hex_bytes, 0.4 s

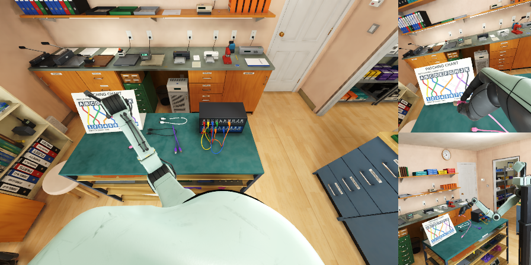R -471 503 513, -71 70 -1, 19 20 96, 0, tips 21 43 149, 22 69 150, 8 54 76, -13 51 68. Base. Head 30 52. Camera 1676, 0 79 62, 100 0 0

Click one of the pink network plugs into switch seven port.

B0D82F47D82688C8A5FFF7F67E68007F381D8018008008007FF8177ED800800800800800
